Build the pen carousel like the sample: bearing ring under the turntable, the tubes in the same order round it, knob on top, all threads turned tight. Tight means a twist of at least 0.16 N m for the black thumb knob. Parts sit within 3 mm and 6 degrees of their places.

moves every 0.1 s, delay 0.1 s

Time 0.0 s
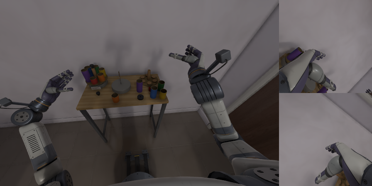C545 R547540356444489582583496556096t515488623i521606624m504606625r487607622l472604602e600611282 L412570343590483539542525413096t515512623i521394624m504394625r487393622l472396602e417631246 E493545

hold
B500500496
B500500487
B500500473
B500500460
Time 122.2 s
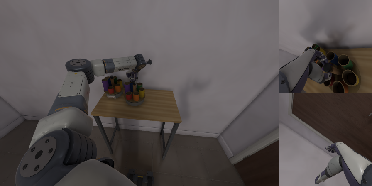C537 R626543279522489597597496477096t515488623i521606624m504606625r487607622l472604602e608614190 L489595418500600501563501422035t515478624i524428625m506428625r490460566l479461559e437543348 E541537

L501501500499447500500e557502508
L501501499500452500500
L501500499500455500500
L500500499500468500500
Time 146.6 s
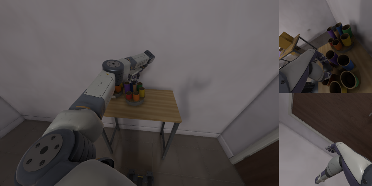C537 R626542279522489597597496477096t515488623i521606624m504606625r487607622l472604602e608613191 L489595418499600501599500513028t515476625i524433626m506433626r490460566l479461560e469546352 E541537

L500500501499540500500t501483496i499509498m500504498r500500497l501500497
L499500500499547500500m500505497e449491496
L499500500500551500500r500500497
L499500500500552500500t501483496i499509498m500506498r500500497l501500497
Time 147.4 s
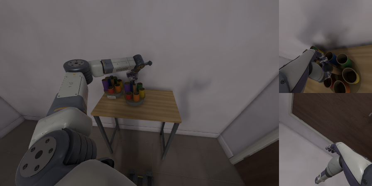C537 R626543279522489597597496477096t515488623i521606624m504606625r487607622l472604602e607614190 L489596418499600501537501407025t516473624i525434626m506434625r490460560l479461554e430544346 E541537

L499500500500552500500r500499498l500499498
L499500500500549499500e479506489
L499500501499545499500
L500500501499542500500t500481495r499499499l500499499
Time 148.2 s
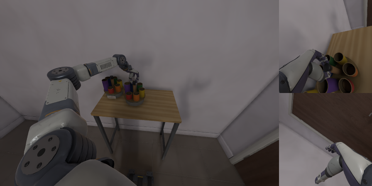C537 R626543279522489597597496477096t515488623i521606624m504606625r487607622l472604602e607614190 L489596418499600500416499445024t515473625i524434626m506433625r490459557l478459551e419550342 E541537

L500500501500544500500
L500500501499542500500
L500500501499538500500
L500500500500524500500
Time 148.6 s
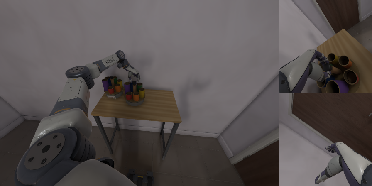C537 R626543279522489597597496477096t515488623i521606624m504606625r487607622l472604602e608614190 L489596418499600501400499507024t516473625i525434626m506433625r490458556l478458551e434552349 E541537

L500500500500510501500
hold
hold
L500500500500498500500t500484495i498509497m500507497r500499500
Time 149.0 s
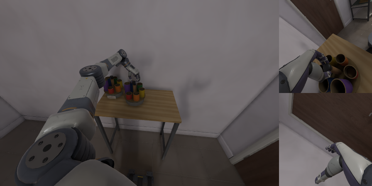C537 R626543279522489597597496477096t515488623i521606624m504606625r487607622l472604602e607614190 L489596418500600501404499529024t516473625i525434626m506434625r490458556l478458551e445552351 E541537

L500500500500494500500t500494499i499504499m500503499
L500501501500480500500t500501500i500499500m500499500r500501500
L500500501500466500500t501503500i500497500m500497500r500501500
L499500500500459500500t500504500i500495500m500495500e451496481
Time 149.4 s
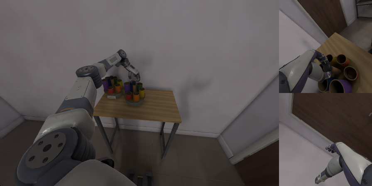C537 R626543279522489597597496477096t515488623i521606624m504606625r487607622l472604602e607614190 L489596418499600501401499515027t515475625i525434626m506433625r490458556l478458551e438552350 E541537

L499501500500457500500t500504500i499493500m500494500r500501502l500501501
L500501500501456499500i499495499m500497500r500501506l501502505
L501500499501457499500t500501499i499499499r500501505l500502504
L501499499500459499500t500499500i500501500m500501500l501501506
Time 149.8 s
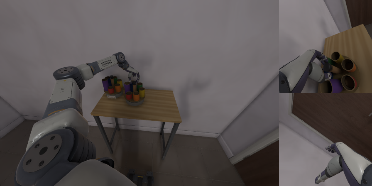C537 R626542279522489597597496477096t515488623i521606624m504606625r487607622l472604602e608614190 L489596418498600501411499454037t515479625i524427626m506427625r490459558l478459552e420550342 E541537

L501500500500458499500t500499500r500500502
L501500501501457500500i500501500r500500502l501500504
L500500501501464500500r500500502l500500502
L500499501501479500500r500500502
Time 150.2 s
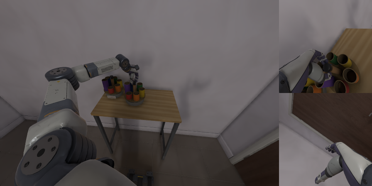C537 R626542279522489597597496477096t515488623i521606624m504606625r487607622l472604602e608614190 L489596418499600501455500411036t515478625i524428626m506428625r490460563l479461558e417550340 E541537

Lr500500502
Lr500500502
hold
Lt500494500i500504500m500505500
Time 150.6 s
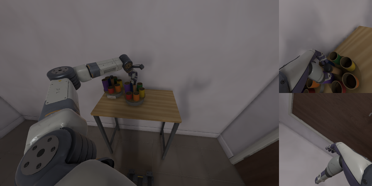C537 R626542279522489597597496477096t515488623i521606624m504606625r487607622l472604602e608614190 L489596418499600501472501404035t515478625i524428625m506428625r490460565l479461559e418549341 E541537

L501500499499502500500
L501500499499503500500t500494500i500504500m500505500
L500500500500504500500t500500499i500504500m500505500
L500501501500511500500t500497499i500501500m500501500e497498498
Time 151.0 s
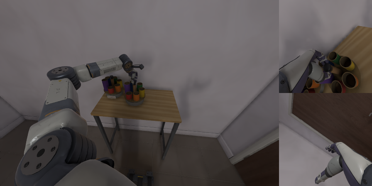C537 R626542279522489597597496477096t515488623i521606624m504606625r487607622l472604602e608614190 L489596418499600501469500405028t515475625i524432625m506432625r490460566l479461559e418549341 E541537

L500501500499525500500t500489497i500503499m500503498r500500499l500500499
L500500499499536500500t501481495i499506498m500505497r500500497l500500497
L500500500500541499500t501479494i499508498m500508497l501500497
L500500501500542499500t501481495i499509498m500509497r500500497
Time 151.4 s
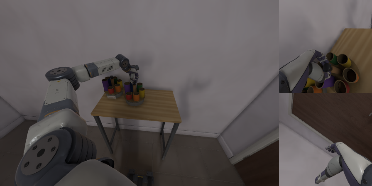C537 R626543279522489597597496477096t515488623i521606624m504606625r487607622l472604602e607614190 L489596417499600500440499420026t516473624i524432625m506433625r490460564l478461558e417550340 E541537

L500499501500544500500r500500497l501499498
L501499501500546501500t500482495l500500498
L501500500500545500500r500500497l500500498
L501500500500542500500l500500498
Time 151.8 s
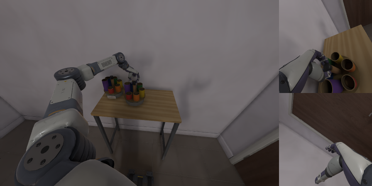C537 R626543279522489597597496477096t515488623i521606624m504606625r487607622l472604602e607614190 L489596418499600500404499472025t516472624i524432625m506433625r490460561l479460555e424552344 E541537

L501500500500540500500r500499497l500499498
L501500500500528500500
L501500499499513501500
Lr499499498l500499498
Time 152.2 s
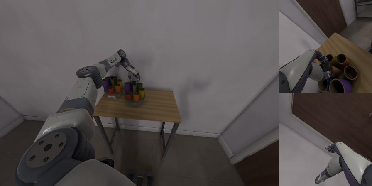C537 R626543279522489597597496477096t515488623i521606624m504606625r487607622l472604602e607614190 L489596418500600501403500523025t516473624i524433625m506433625r491459558l479460553e443553351 E541537

hold
Lt499483495i498507498m500507497
L501500499500499500500t500492498i499503499m500503499r500500501l500500501
L501500500500497500500t500501500i500499500m500499500
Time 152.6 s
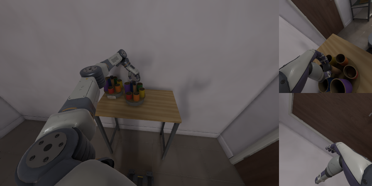C537 R626543279522489597597496477096t515488623i521606624m504606625r487607622l472604602e608614190 L489596418499600500404499528025t516473624i524433625m506433625r490458556l478458551e445552351 E541537

L500500500500485500500t500502500i501497500m500497500
L500500500500470500500t500504500i500496500m500496500
L499500499501460500500i500497500e448498483
L499500499501455500500
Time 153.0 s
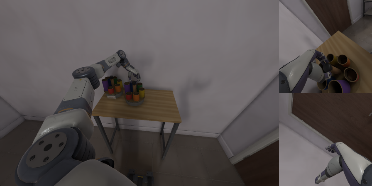C537 R626543279522489597597496477096t515488623i521606624m504606625r487607622l472604602e607614190 L489596418499600500400499505031t515476625i524430625m506430625r490458557l478459552e434553348 E541537

L500500499501454499500r500500502l501502502
L501500500501456499500l500501503
L501499500500461499500r500501506l501503504
L500499500500477499500r500500504l501502503
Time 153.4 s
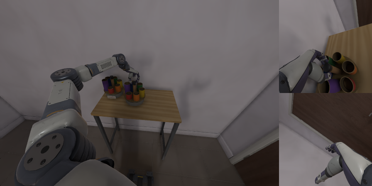C537 R626543279522489597597496477096t515488623i521606624m504606625r487607622l472604602e608614190 L489596418499600501418499443034t516478624i524429625m506429625r490459559l478460554e418552342 E541537

Lr500500504l501501503
Lt499500500r500500502
L500500501500500500500r500500502
Lt500495500i500504500m500504500r500501502l500499502
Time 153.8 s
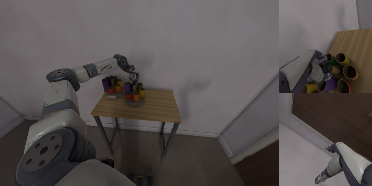C537 R626543279522489597597496477096t515488623i521606624m504606625r487607622l472604602e608614190 L489596418499600501431500428034t515478624i524429625m506429625r490459564l479462558e417552340 E541537

L501500500500501500500t500495500
L500501500500502500500t500495500i500505500m500504500
L500501500500504500500t500501500i500505500m500504500
L500500500500507500500t500498500i499500500m501500500
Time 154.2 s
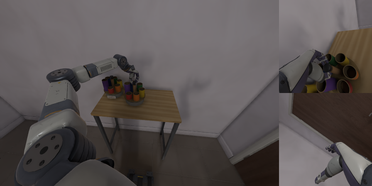C537 R626543279522489597597496477096t515488623i521606624m504606625r487607622l472604602e608614190 L489596418499600501430500428028t515475625i524432625m506432625r490460566l479461559e417552341 E541537

L500500500500514500500t501487497i499504499m500504499r500500499l500500499
L500501500500520500500t502477493i498509497m500508496r500500497l500500497
L500500500500522500500t502472490i499513496m499512495l501500497e510498506
L501500500499523500500r500500497
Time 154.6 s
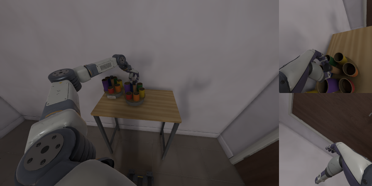C537 R626543279522489597597496477096t515488623i521606624m504606625r487607622l472604602e608614190 L489596418500600501418500443025t516473624i524433625m506433625r490460565l478461558e418552341 E541537

L501500500500523500500t501474491i498514496m500512496r500500497l501499498
L501500500500523500500l500500498
L501500500500524501500r500500497l500500498
L501500500500524501500l500500498
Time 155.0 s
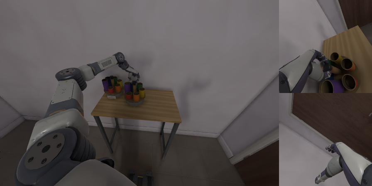C537 R626543279522489597597496477096t515488623i521606624m504606625r487607622l472604602e608614190 L489596418500600501403500474024t516473624i524433625m506434625r490460561l479460555e424552344 E541537

L500500500500523500500r500499497l500499498
L500500500500523500500
L501500500500523501500l500499498
L501500500500521501500t499474491r500499499
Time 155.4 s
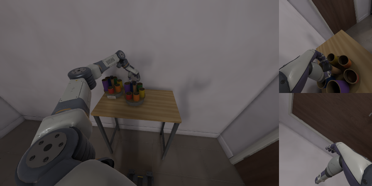C537 R626543279522489597597496477096t515488623i521606624m504606625r487607622l472604602e607614190 L489596418500600501400500508024t517473624i523433625m506434625r490459558l479459553e435553349 E541537

L500500500500513500500
L500500499
L500500499500501501500t496473490r499499499l500499499
hold
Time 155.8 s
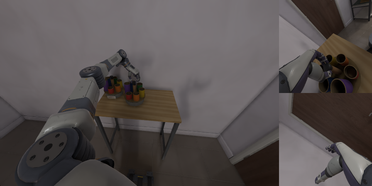C537 R626543279522489597597496477096t515488623i521606624m504606625r487607622l472604602e607614190 L489596418500600501404500528024t519473624i523433625m506435625r490459557l478459551e444553351 E541537

Lt495473490i499513496r499499499
Lt496481494i500510497m500507497
Lt499494499i500503500m500502500
Lt500501500i499499500m500499500r500500501
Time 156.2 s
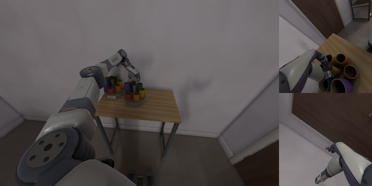C537 R626543279522489597597496477096t515488623i521606624m504606625r487607622l472604602e607614190 L489596418499600501404499528025t519474625i524433625m506435625r489458556l478458551e444553351 E541537

Lt500503500i499496500m500497500
Lt500505500i499495500m500494500r500501501l500501501
Lt498505500i500495500m500494500r500500503l501502503
Lt497503500i501498500r500501504l501502506
Lt497500500l500501504
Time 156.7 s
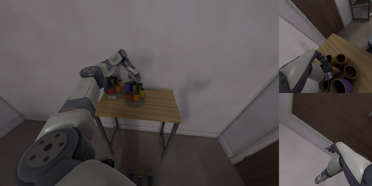C537 R626543279522489597597496477096t515488623i521606624m504606625r487607622l472604602e607614190 L489596418499600501404499528035t519479625i523428626m506429625r490458558l478459552e444553351 E541537

Lr501503504l500500502
Lt499499500r500502504l500500502
Lr500501503
hold
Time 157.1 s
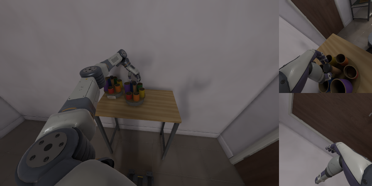C537 R626543279522489597597496477096t515488623i521606624m504606625r487607622l472604602e607614190 L489596418499600501404499528037t516479625i524427625m506427625r490461563l478460556e444553351 E541537

Lr500499501l501500502
Lr500499501
L500500500500498500500r500499501
L500500500500494500500l500501501
L499500500500484500500r500500501e473498493
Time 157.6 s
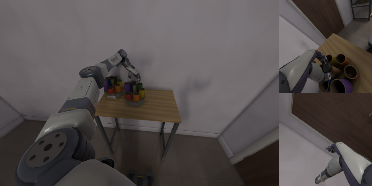C537 R626543279522489597597496477096t515488623i521606624m504606625r487607622l472604602e607614190 L489596418499600501403499526037t516479625i524427625m506427625r490460566l479460559e444553351 E541537

L499500500500474500500
L499500499500469499500
L500500499500471499500
L501500500500483499500
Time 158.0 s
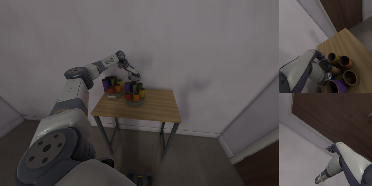C537 R626542279522489597597496477096t515488623i521606624m504606625r487607622l472604602e608614190 L489596418499600500401499489037t516479625i524427625m506427625r490460566l478461560e430552347 E541537

hold
hold
L500500500
Lt499494500i500505500m500504500
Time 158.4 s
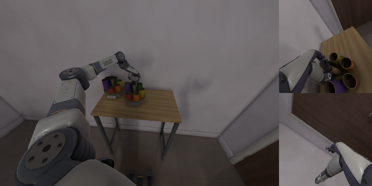C537 R626543279522489597597496477096t515488623i521606624m504606625r487607622l472604602e607614190 L489596418499600500402500479037t516479625i524427625m506427625r490460566l478461560e426552345 E541537

L499499500500501500500
L500499500500502500500t500494500i500505500m500505500
L501500500500504500500t500499500i500506500m500504500
L500500500500506500500i500500499m500505500
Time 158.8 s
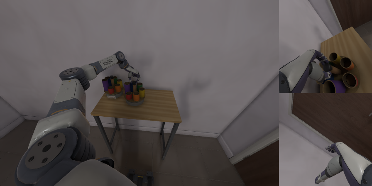C537 R626542279522489597597496477096t515488623i521606624m504606625r487607622l472604602e608614190 L489596418500600500402500481028t515475625i524432626m506432625r490460566l478461560e426552345 E541537

L500500500500510500500t500496499i500502499m501500500
L500500500500513500500t501483496i499506498m500504498r500500498l501500498
L500500500500515500500t501474492i498512497m500509496r500500497
L500500500500515500500r500500497l501500497
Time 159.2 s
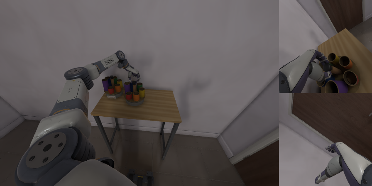C537 R626542279522489597597496477096t515488623i521606624m504606625r487607622l472604602e608614190 L489596418500600501400500497025t517473625i524433625m506433625r490460565l479461559e430553347 E541537

L501500500500515501500t500474491i498514497m500511496r500500497e520496505
L501500499500515501500t499472489i498516495m500512495r500500497l501500497
L501500499500515500500t498471489m500512495r500500497
L500500499500514500500t497471489r500500497l500500498
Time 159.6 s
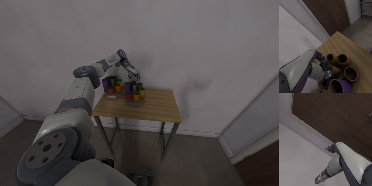C537 R626543279522489597597496477096t515488623i521606624m504606625r487607622l472604602e608614190 L489596418500600501402499518024t519472624i523433625m506435625r490460561l479461555e438552350 E541537

Lt496471488r500500497l500500498
L500500498500503501500
Lt494471488r500499498l500499498
hold
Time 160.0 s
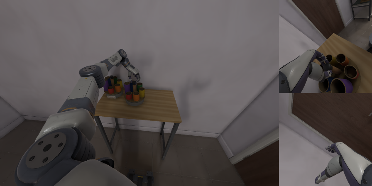C537 R626542279522489597597496477096t515488623i521606624m504606625r487607622l472604602e608614190 L489596418500600501404499528023t520472624i523433625m505435624r490461558l479461553e444552351 E541537

L500499499500500500500t493471489m500510496l500499499
Lr499499499l500499499
hold
Lt492471489r500499499l500499499
Lt497477492i499513496m501509496
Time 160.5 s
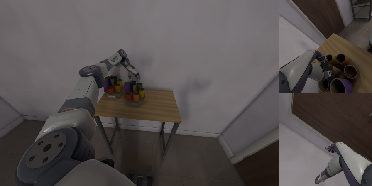C537 R626542279522489597597496477096t515488623i521606624m504606625r487607622l472604602e608614190 L489596418500600501404500527023t519472624i523433625m505435624r490459557l478459552e444552351 E541537

Lt497491498i500505499m500503499
Lt500501500i500499500m500499500l500501501
Lt500503500i500497500m500497500r500501501
Lt499504500i500495500m500495500
L500500500t497506500i500495500m501494500r500501504l501501503
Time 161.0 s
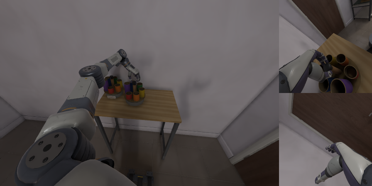C537 R626542279522489597597496477096t515488623i521606624m504606625r487607622l472604602e608614190 L489596418500600501404499527028t520475625i523431625m505433625r490459557l478459552e444552351 E541537

Lt496504500i500498500
Lt497502500r499499505
Lt498500500r500499504l500499504
Lt499499500r500500504l500500503
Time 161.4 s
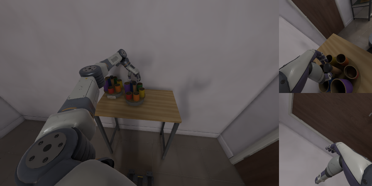C537 R626542279522489597597496477096t515488623i521606624m504606625r487607622l472604602e608614190 L489596418500600501404499528037t516480625i523427625m506427625r490460561l479460555e444552351 E541537

Lr500501503l500500503
Lr500500502
Lr500500501l500500501
L500499500t499505500i500495500m500495501r500500501l500500501
L500492499t499517500i500484500m500483501
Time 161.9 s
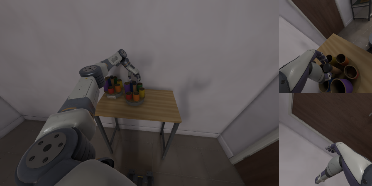C537 R626542279522489597597496477096t515488623i521606624m504606625r487607622l472604602e608614190 L489596418500600501404499528037t515479625i523427625m506427625r490460566l478460559e444552351 E541537

L500483498500501500500t500521500i500480500m500480500
L498475491503501500500l501501501
L497471483507500499500
L495473475510500498500
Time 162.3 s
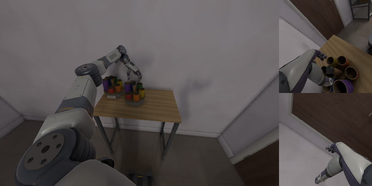C537 R626543279522489597597496477096t515488623i521606624m504606625r487607622l472604602e607614190 L489588415499600504404498528077t515499625i523407625m506407625r490460566l479461560e441550350 E541537

L494482469512500497500
L494490465513500497500
L493492460515500497500
L493492455517501497500
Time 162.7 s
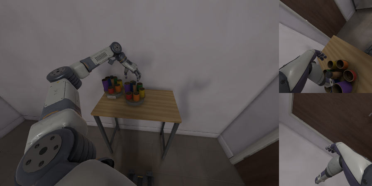C537 R626542279522489597597496477096t515488623i521606624m504606625r487607622l472604602e608614190 L486581403503597523404496527079t515501625i523406625m506406625r490460566l479461560e418550341 E541537

L493492454517501496500
L493493455517501496500
L495495465513501497500
L497497476509501498500
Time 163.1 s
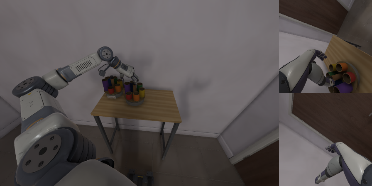C537 R626542279522489597597496477096t515488623i521606624m504606625r487607622l472604602e608614190 L483577385508588547404494526080t515501625i523406625m506406625r490460566l479461560e398554325 E541537

L499499488
L500501496501500500500
hold
hold
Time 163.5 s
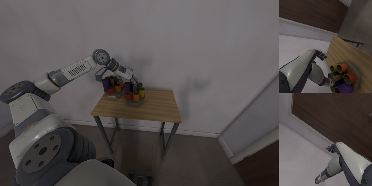C537 R626542279522489597597496477096t515488623i521606624m504606625r487607622l472604602e608614190 L483576380509584553404494526080t515501625i523406625m506406625r490460566l479461560e393556319 E541537

hold
hold
hold
hold
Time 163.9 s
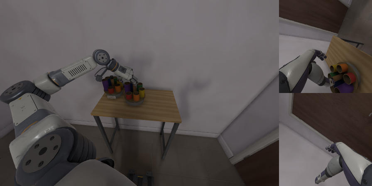C537 R626542279522489597597496477096t515488623i521606624m504606625r487607622l472604602e608614190 L483576380509585553404494526080t515501625i523406625m506406625r490460566l479461560e393556319 E541537

hold
hold
hold
hold
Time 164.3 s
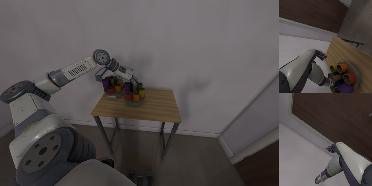C537 R626542279522489597597496477096t515488623i521606624m504606625r487607622l472604602e608614190 L483576380509585553404494526080t515501625i523406625m506406625r490460566l479461560e393556319 E541537

done
